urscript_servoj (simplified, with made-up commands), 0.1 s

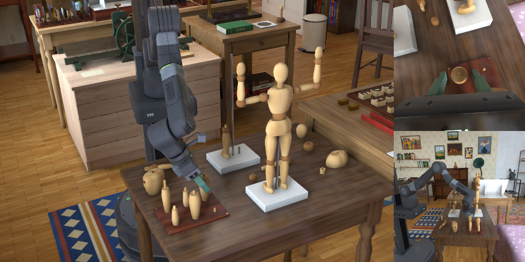R joints 4 67 54 34 66 -110, 699 16 813, 0 50 -86, 100 0 0, 56. Torso joints 466. Base. Camera 1894 -256 1638, -87 19 -46, 24 97 -5
servoj([0.0654, 1.1674, 0.9392, 0.5857, 1.1441, -1.9163])
rq_move(126)
set_torso([0.466])
set_base([0.000, 0.000, 0.0000])

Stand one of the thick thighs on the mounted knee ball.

servoj([0.0599, 1.1741, 0.9410, 0.5861, 1.1324, -1.9159])
rq_move(186)
set_base([0.000, 0.000, -0.0001])
